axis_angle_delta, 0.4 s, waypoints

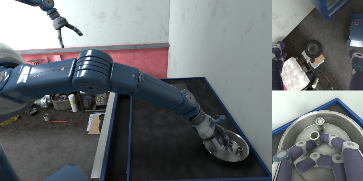R 550 -791 984, 31 -66 -69, -94 -32 -11, 0, tips 0 -11 139, 12 11 146, -12 -22 97. L 538 234 1200, 29 -29 -91, -96 -7 -28, 126, tips 0 75 145, 12 -74 147, -12 -74 147. Camera 22 -895 1519, 58 62 -53, 71 -71 -5

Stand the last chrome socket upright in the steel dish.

right position: 0.0 0.0 -0.1; gripper: 1.1; thumb: 0.0 -1.6 0.0; index: 0.0 1.4 0.0; middle: 0.0 0.0 0.0
left position: 0.0 0.0 0.0; rotation: -0.51 0.85 0.13 0.1
